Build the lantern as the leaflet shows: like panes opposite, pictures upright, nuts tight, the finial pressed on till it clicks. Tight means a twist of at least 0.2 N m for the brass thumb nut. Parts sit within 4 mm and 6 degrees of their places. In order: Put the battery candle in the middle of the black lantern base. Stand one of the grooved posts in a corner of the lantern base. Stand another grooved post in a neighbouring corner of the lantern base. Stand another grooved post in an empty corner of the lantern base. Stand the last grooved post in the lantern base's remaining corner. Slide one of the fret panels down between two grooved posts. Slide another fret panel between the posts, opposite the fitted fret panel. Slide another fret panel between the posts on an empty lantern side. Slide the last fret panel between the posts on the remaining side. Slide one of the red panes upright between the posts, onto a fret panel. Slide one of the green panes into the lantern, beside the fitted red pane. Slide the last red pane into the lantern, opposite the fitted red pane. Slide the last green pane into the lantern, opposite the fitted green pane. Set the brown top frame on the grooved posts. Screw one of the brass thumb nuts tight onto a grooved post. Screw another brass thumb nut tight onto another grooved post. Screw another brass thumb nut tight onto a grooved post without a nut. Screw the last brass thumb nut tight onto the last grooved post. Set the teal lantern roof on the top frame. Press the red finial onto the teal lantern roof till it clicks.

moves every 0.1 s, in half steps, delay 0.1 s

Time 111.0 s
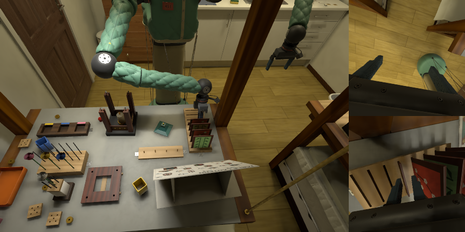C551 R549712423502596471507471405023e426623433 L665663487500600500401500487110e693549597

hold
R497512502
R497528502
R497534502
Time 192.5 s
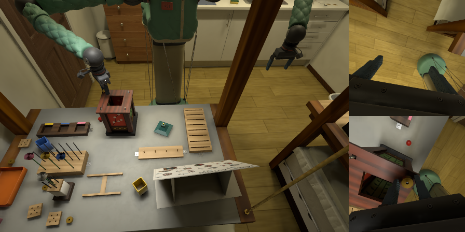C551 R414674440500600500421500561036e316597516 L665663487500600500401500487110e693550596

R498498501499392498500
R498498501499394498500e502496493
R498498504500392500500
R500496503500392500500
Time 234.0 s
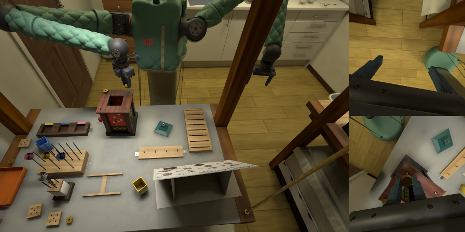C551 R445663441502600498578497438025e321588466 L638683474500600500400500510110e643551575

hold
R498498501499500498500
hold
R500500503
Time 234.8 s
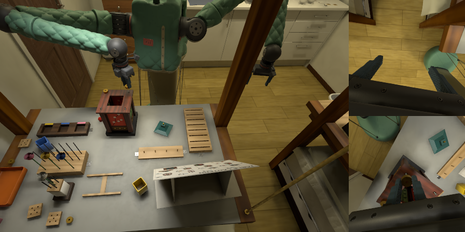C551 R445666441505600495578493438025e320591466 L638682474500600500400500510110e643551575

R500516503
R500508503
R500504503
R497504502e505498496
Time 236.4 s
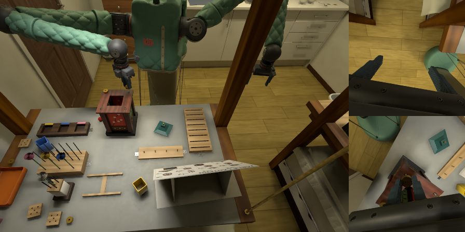C551 R445664441505600495578493438024e320590466 L638682474500600500400500510110e643551575

hold
hold
hold
R498512504e505502493
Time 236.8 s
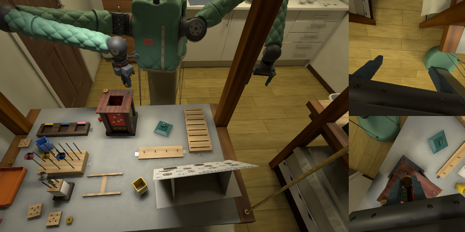C551 R445663441505600495578493438024e320589466 L638682474500600500400500510110e643551575

R498524504e505508491
R498530504e504514489
R497528502
R497522502
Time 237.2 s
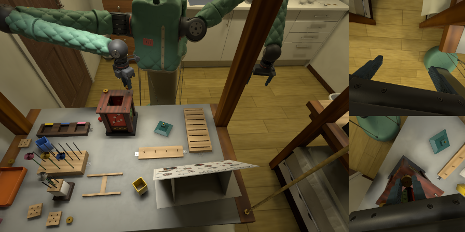C551 R445668441505600495578493438024e321592465 L638682474500600500400500510110e643551575

R498512501
R500510503
R500510503
hold
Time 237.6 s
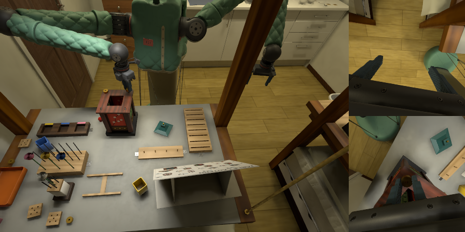C551 R445671441504600495578493438024e321593464 L638682474500600500400500510110e643551575

hold
hold
R499498506
R499498506502500499512
hold
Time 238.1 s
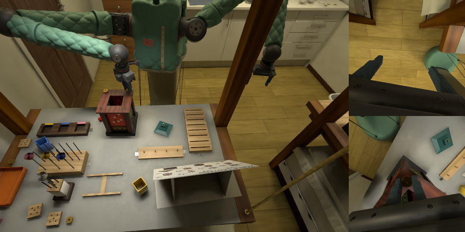C551 R445672441504600495578493438024e321593464 L638682474500600500400500510110e643551575

hold
hold
R498498501
hold
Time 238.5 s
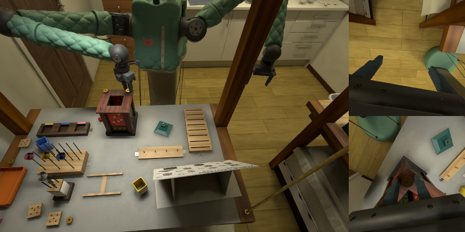C551 R445672442505600496578494438036e321594464 L638682474500600500400500510110e643551575

hold
hold
R500500503502500503500
R500504503505500506500
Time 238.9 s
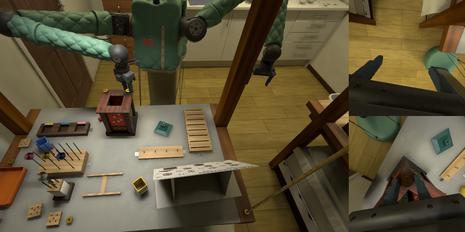C551 R445672441504600496578494437036e321594464 L638682474500600500400500510110e643551575

R500506503505500506500
R497504502505500506500
hold
hold
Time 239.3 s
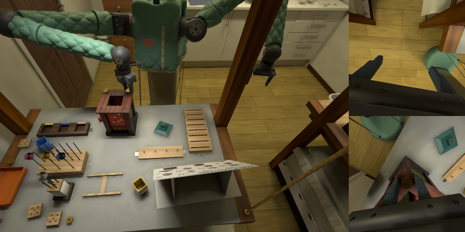C551 R445674441500600500578500437036e324593461 L638683474500600500400500510110e643551575

R498498504
hold
R500498503500500500474
hold
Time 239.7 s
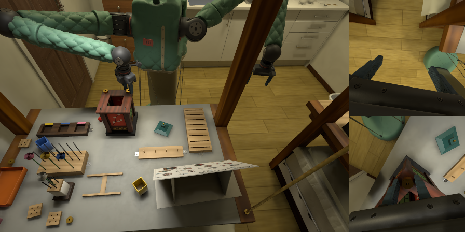C551 R445674442500600500578500437036e324593461 L638682474500600500400500510110e643551575

hold
hold
hold
hold
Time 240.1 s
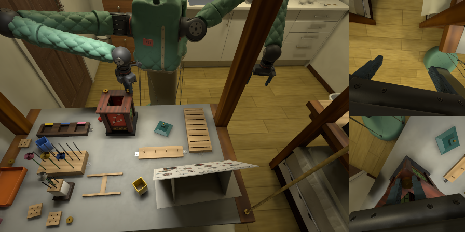C551 R445674441499600500578500437024e324593461 L638682474500600500400500510110e643551575

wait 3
R498500501500506500500
R498500501500542500500e505492496
R497500502500582500500
R497500502500604500500e506482501
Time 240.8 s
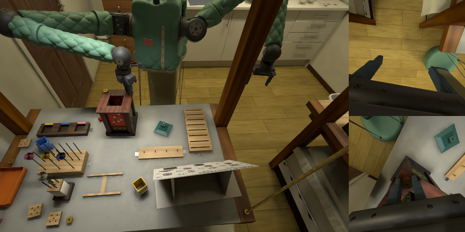C551 R446674441500600500564500423024e324591461 L638682474500600500400500510110e643551575

R495500504500610500500
R495500504500608500500e506482501
R495500507500608500500
R495500507500606500500e510480500
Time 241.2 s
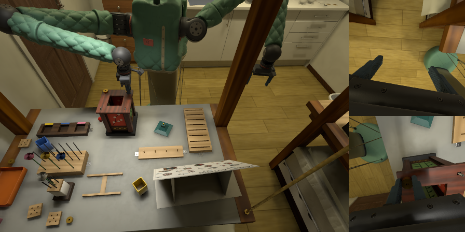C551 R446674441500600500492500400024e325587462 L638683474500600500400500510110e643551575

R495500509500608500500e508478501
R496500511500610500500e510478500
R496500511500610500500e512480498
R496500511503608500500e512480498
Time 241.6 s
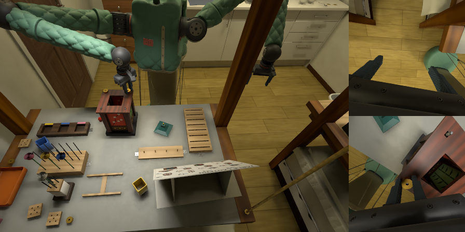C551 R445674440500600499424500435024e326582463 L638682474500600500400500510110e643551575

R499500511503608500500e513480497
R500500513503608500500e513480497
R500500513502608499500e516480498
R502500512502608499500e515480496
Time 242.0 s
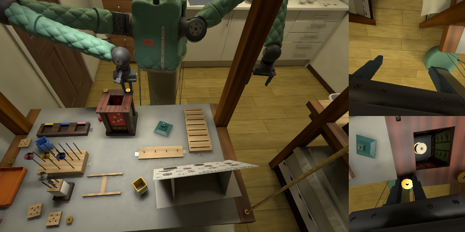C551 R445674440500600499400500507024e328577465 L638682474500600500400500510110e643551575

R503500510503606498500e516480498
R504500512503608498500e516480498
R506500513503610498500e514480499
R507500512503610498500e513482497
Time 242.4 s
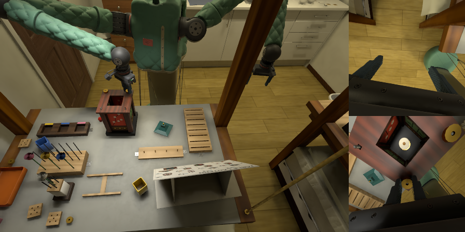C551 R444674440499600499433500575024e331571465 L638682474500600500400500510110e643551575

R506500511502602496500e513482500
R506500511502564496500
hold
hold
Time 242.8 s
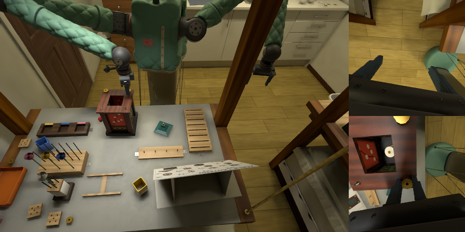C551 R444674441499600499485501599024e333568466 L638682474500600500400500510110e643551575

hold
R506500508500500497512
hold
hold
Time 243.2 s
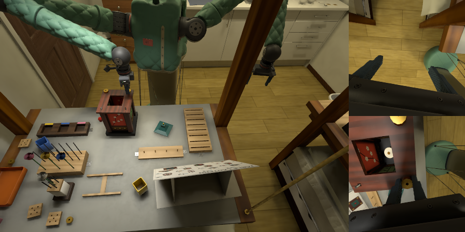C551 R445674441499600499486501599036e333568466 L638682474500600500400500510110e643551575

R501498504
hold
hold
hold
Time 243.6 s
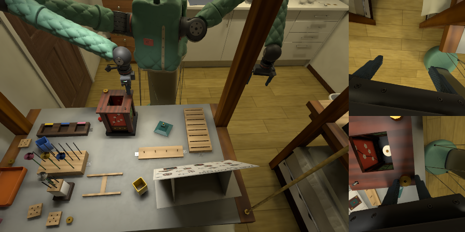C551 R445674441500600499485501599036e333568466 L638682474500600500400500510110e643551575

hold
hold
hold
R498498501500458500500
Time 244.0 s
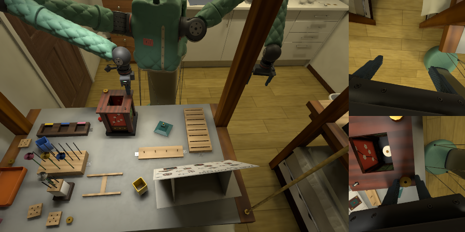C551 R445674441500600499486501599036e333568466 L638682474500600500400500510110e643551575

R497498502500414500500e493526491
R497500502500394500500
R497498502500394500500
R498498501500394500500e491530489
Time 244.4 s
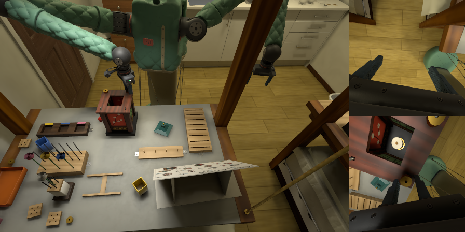C551 R445674441500600500426500567036e330574465 L638682474500600500400500510110e643551575

R498498501500392500500
R500498503500390500500e495524491
R498498504500392500500
R498498504500392500500e495524491
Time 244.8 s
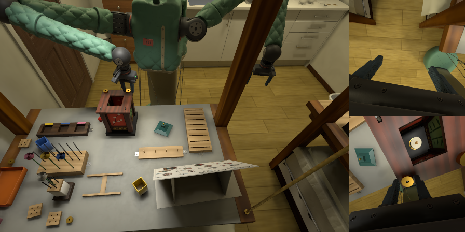C551 R445674441500600500400500495036e328579464 L638683474500600500400500510110e643551575

R497498502500392500500
R498498501500392500500e495522491
R498500501500392500500
R500498503500392500500e495522491
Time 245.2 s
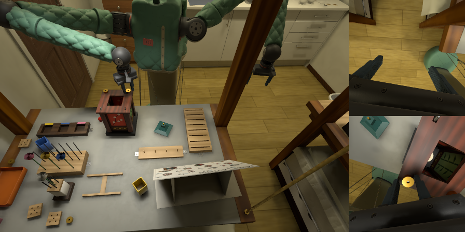C551 R445674441500600500433500426036e326584463 L638682474500600500400500510110e643551575

R497498502500392500500
R498498501500394500500e497520492
R498498501500394500500
R498498504500392500500e497522492
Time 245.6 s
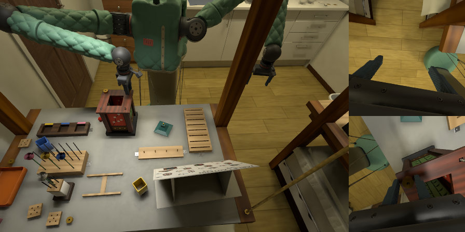C551 R445674441499600500504500400036e325589462 L638682474500600500400500510110e643551575

R498498504502390499500e499520493
R498498501502390499500
R498498501500394500500e501520492
R497498502500392500500
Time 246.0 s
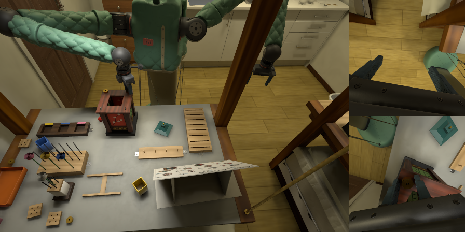C551 R445674441500600500575500433036e324593461 L638683474500600500400500510110e643551575

R498498504500394500500e499516493
R500498503500392500500
R498496501499392498500e499516496
R498498501500392500500
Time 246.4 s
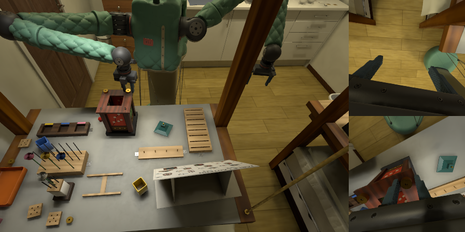C551 R445674441500600500600500505036e323596460 L638683474500600500400500510110e643551575

R497498502500392500500e501518494
R500498503500392500500
R497498502500402500500e501514494
R497498502500436500500
